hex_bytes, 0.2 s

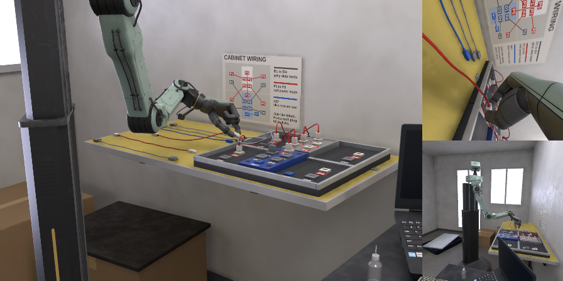R 79 452 1921, 52 69 -50, 77 -12 63, 4, tips 20 40 149, 21 73 151, 8 53 78, -14 50 69. Base. Camera 531, -1 24 97, 100 2 0

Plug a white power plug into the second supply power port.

6D3877866838911988FFF7F57DA80F7EC82E81B8008008008008077F4800800800
